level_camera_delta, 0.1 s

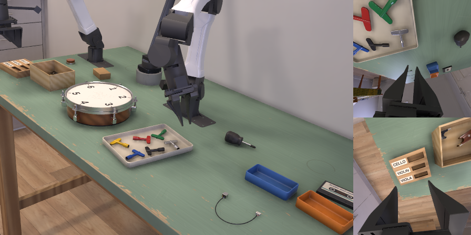R -547 451 1463, 2 100 2, 66 0 -75, 75. L 72 475 980, 34 85 -40, 93 -27 24, 18. Camera 568, 4 43 90, 99 -10 0

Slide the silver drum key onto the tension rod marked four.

L487512510483487505500
